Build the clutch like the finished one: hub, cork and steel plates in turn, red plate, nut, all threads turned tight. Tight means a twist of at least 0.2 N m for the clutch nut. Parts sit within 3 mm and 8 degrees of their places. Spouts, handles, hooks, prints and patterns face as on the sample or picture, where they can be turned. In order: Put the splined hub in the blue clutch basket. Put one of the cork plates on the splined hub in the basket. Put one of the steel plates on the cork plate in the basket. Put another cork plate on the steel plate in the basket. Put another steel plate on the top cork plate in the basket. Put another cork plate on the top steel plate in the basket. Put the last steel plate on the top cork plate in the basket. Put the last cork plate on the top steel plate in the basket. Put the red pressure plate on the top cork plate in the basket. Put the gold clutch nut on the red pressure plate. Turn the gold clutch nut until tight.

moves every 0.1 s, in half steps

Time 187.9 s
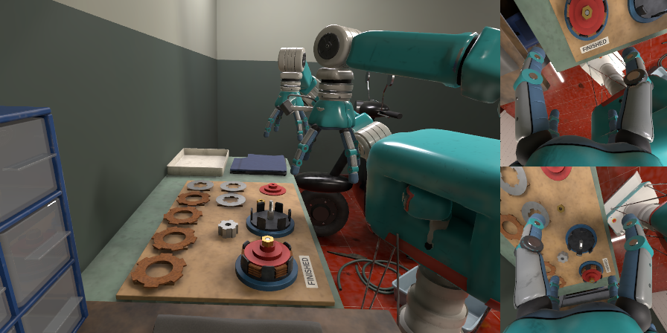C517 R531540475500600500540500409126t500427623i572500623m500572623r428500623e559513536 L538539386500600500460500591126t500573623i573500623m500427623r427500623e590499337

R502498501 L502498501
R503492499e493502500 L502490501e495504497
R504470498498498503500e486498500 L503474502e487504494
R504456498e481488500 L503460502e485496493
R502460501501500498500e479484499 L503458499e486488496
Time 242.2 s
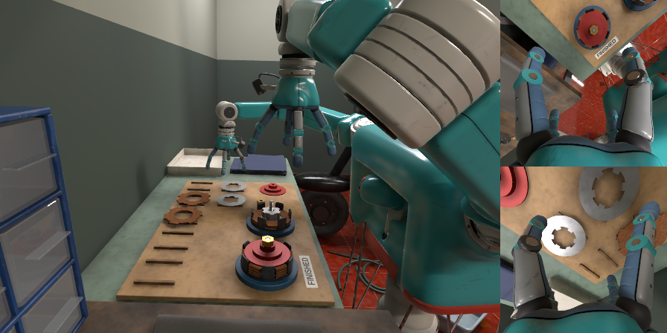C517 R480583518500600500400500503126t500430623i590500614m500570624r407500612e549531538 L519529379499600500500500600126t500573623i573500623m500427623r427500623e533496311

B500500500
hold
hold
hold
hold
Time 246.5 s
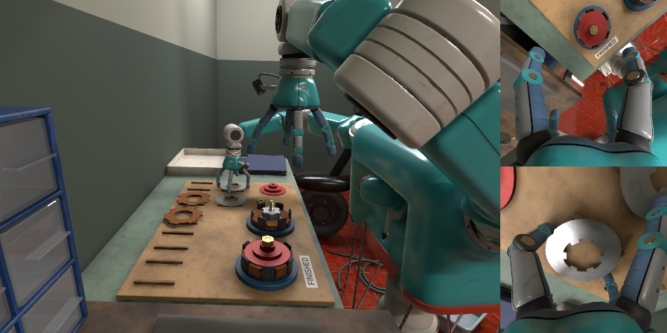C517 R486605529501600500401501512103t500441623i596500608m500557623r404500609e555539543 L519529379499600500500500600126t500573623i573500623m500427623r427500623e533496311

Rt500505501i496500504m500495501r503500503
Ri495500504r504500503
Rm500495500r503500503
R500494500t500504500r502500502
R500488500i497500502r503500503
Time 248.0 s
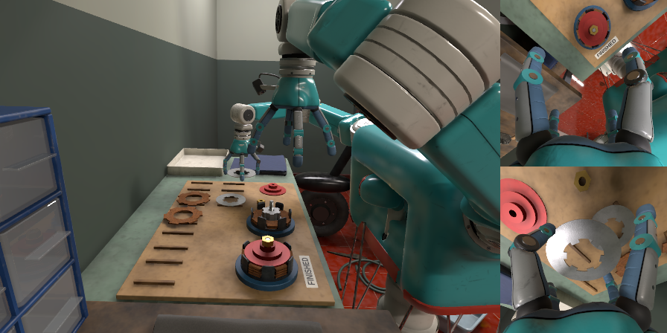C517 R496584505500600501400500494102t500443623i587500616m500557623r413500616e557529543 L519529379499600500500500600126t500573623i573500623m500427623r427500623e533496311

R542496401498478499500e479498489
R544496402500478500500e472498484
R542496404500480500500e463498476
R542498404498480499500
R542498404498480499500
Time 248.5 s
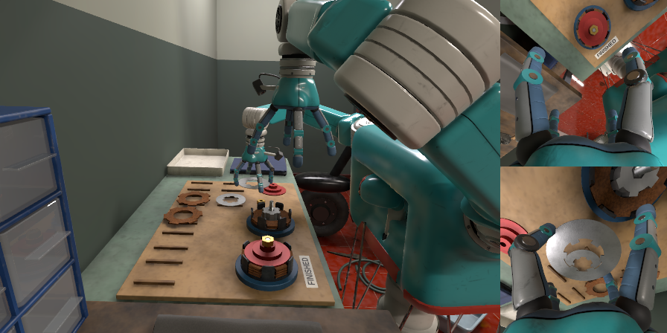C517 R507584479500600502403501475102t500443623i587500616m500557623r413500616e549529537 L519529379500600500500500600126t500573623i573500623m500427623r427500623e533496311

R544496402500480500500
R541502405500484500500
R538510410498490499500
R532524431498494499500
R520534458
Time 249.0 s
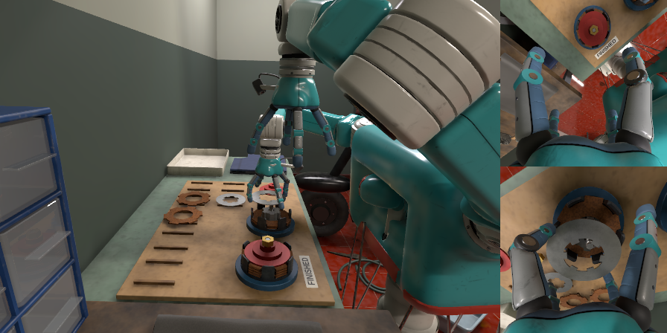C517 R517587456500600502407501463102t500443623i587500616m500557623r413500616e534533525 L519529379499600500500500600126t500573623i573500623m500427623r427500623e533496311

R512534481
R504522493
R501512498
hold
R502498501
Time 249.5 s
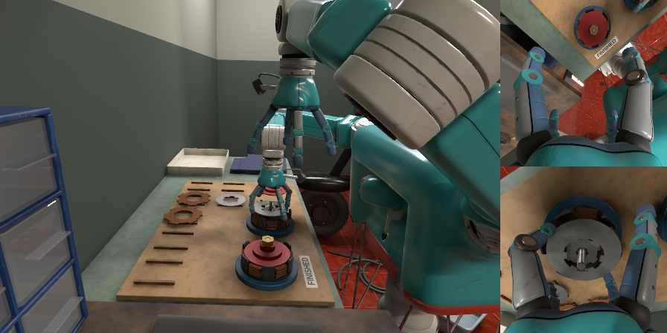C517 R518593453500600501407501462102t500443623i587500616m500557623r413500616e532537523 L519529379499600500500500600126t500573623i573500623m500427623r427500623e533496311

hold
R502496501
hold
hold
hold
R503498502499502502500
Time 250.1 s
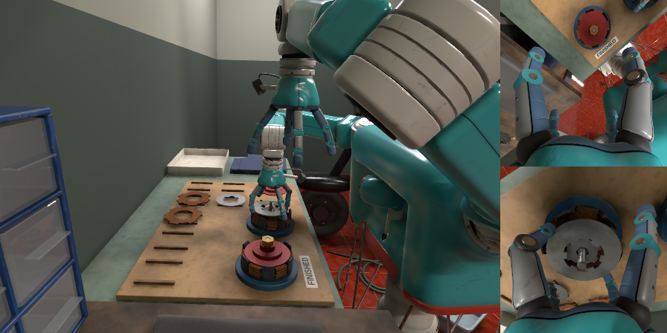C517 R518593453500600501407501462102t500443623i587500616m500557623r413500616e532537523 L519529379499600500500500600126t500573623i573500623m500427623r427500623e533496311

R505502503499504502500
R506504502
R504504500498502499500
R503502499
R502500501
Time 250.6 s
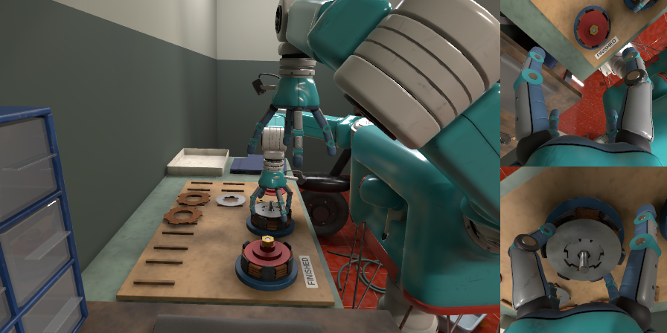C517 R519594454500600500406500465102t500443623i587500616m500557623r413500616e533537524 L519529379499600500500500600126t500573623i573500623m500427623r427500623e533496311

R503500499
R503500499
R501502498
R500502500
R502506501
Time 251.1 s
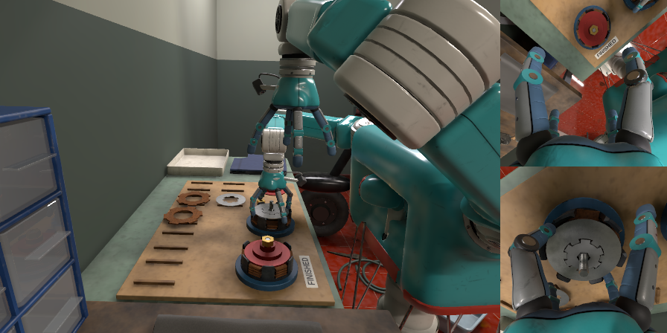C517 R518595454500600500407500464102t500443623i587500616m500557623r413500616e533538524 L519529379499600500500500600126t500573623i573500623m500427623r427500623e533496311

R502508501
R502508501
R503506499
R503504499
hold
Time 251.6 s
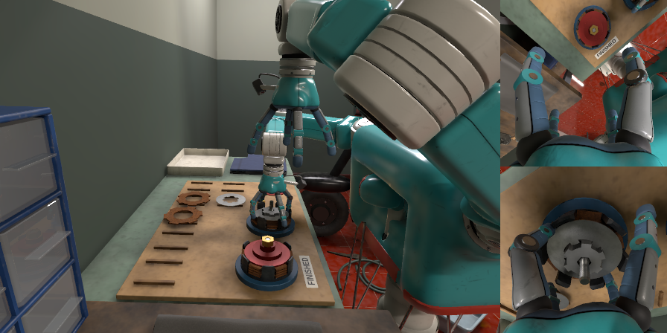C517 R519598454500600500407500465102t500443623i587500616m500557623r413500616e533540524 L519529379499600500500500600126t500573623i573500623m500427623r427500623e533496311

hold
hold
hold
R500496500t500502500m500497500r498500499
Rt500501500m500500501r499500500
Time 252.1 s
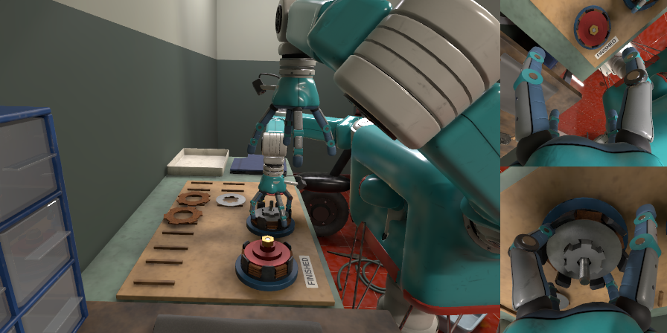C517 R519598454500600500407500465102t500442623i587500616m500557623r413500616e533540524 L519529379499600500500500600126t500573623i573500623m500427623r427500623e533496311

R500494500t500498500m500502500
R503490499t500497500m500503500
R503484499t500494500i502500499m500505500r498500499
R502478501t500487500i506500496m500513500r495500496
R499462502i507500495m500512500r493500494
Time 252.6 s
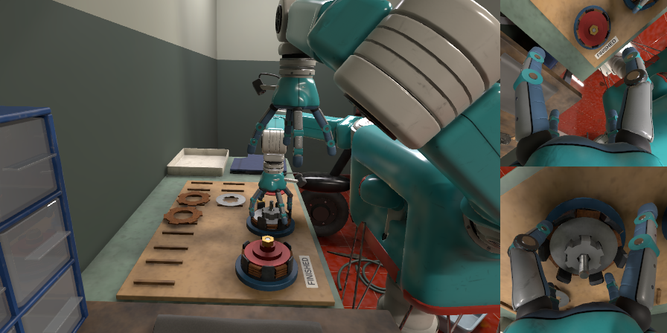C517 R519596454500600500407500465111t500438623i588500615m500562623r413500616e533538524 L519529379499600500500500600126t500573623i573500623m500427623r427500623e533496311

R493448500t500492500r492500494
R467442503i504500497
R439448506500502500500t500499500i503500497r496500496
R415466510500504500500r498500498e489484484
R404486512502506501500i502500498e483496478
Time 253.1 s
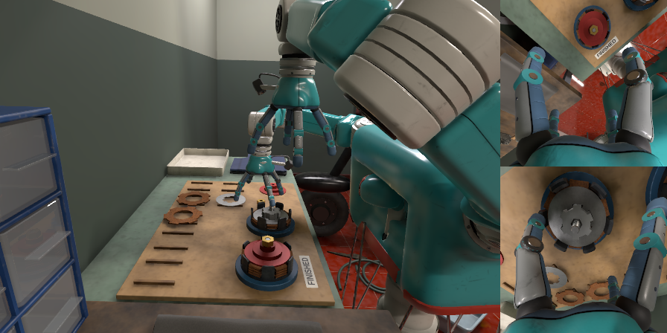C517 R507583455500600500406500466126t500427623i595500610m500573623r405500610e532532522 L519529379499600500500500600126t500573623i573500623m500427623r427500623e533496311

R400496512502506501500e478506472
R400498512502506501500e477504469
R399498514501506503500
R399496514501506503500
R400498512501506503500
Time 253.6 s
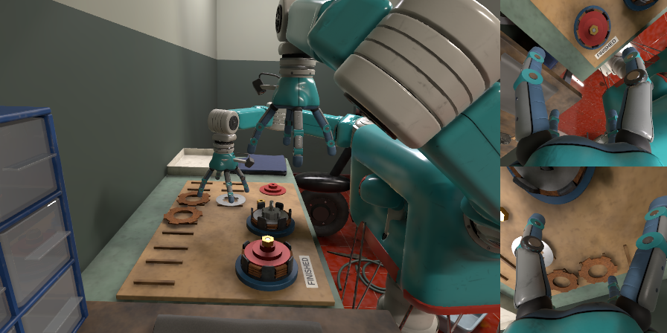C517 R482583458500600500404500471126t500427623i596500609m500573623r404500609e526534513 L519529379499600500500500600126t500573623i573500623m500427623r427500623e533496311

R398500511501506503500
R400508512502506501500
R406520514502506501500
R423542510
R444558507501504503500
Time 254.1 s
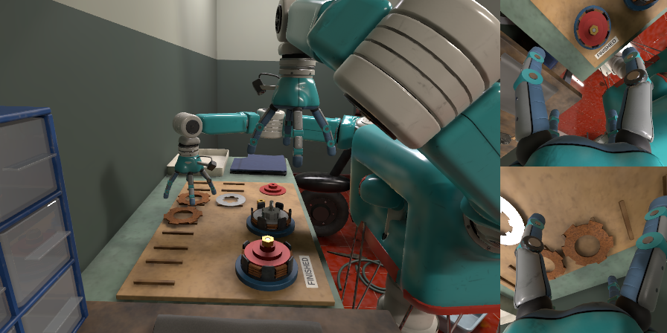C517 R455588461501600500403501475126t500427623i596500609m500573623r404500609e518538495 L519529379499600500500500600126t500573623i573500623m500427623r427500623e533496311

R468560506
R486548503
R497532501
R500516500
hold
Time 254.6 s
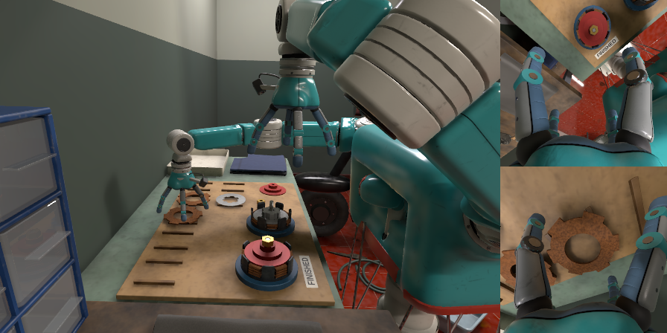C517 R450600462500600500403500477126t500427623i596500609m500573623r404500609e516544490 L519529379499600500500500600126t500573623i573500623m500427623r427500623e533496311

R502498501
hold
hold
hold
R502504501500502500500
R501512503
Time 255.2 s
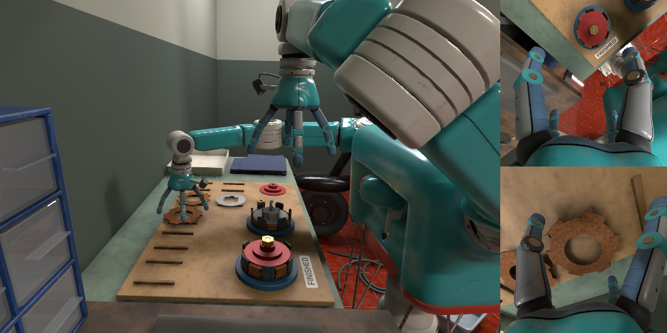C517 R450601462500600500403500478126t500427623i596500609m500573623r404500609e517545490 L519529379499600500500500600126t500573623i573500623m500427623r427500623e533496311

R501516503499502497500
R499516502
R500514500
R502510501
hold
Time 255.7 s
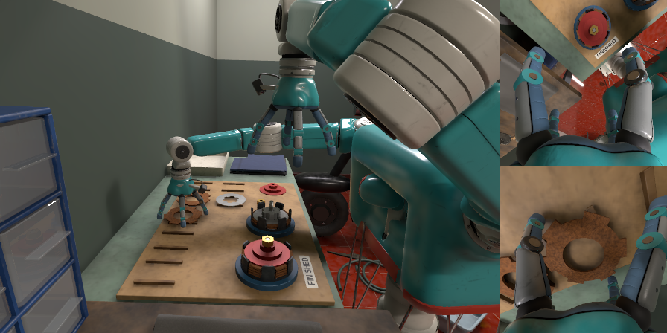C517 R450605463501600500402501478126t500427623i596500609m500573623r404500609e516547488 L519529379499600500500500600126t500573623i573500623m500427623r427500623e533496311

hold
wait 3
Rt500509500m500492500
Rt500512500m500488500
Rt500511500
Rt500505500m500498500
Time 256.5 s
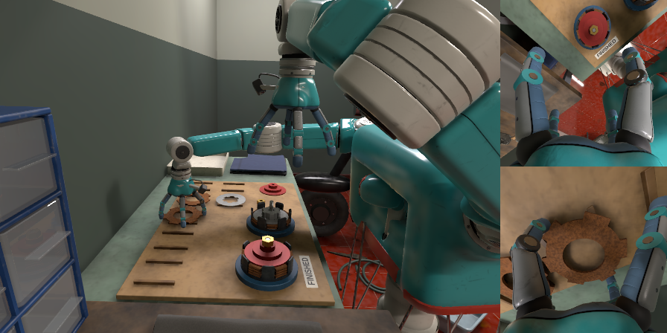C517 R450605463501600500402501478118t500435623i596500609m500566623r404500609e516547488 L519529379499600500500500600126t500573623i573500623m500427623r427500623e533496311

Rt500504502i499500501m500490503r501500501
Rt500511503i495500504m500477504r504500503
Rt500517503m500468503r505500504
Ri495500504m500471503r505500504
R503492499t500522502i495500504m500470501r505500504
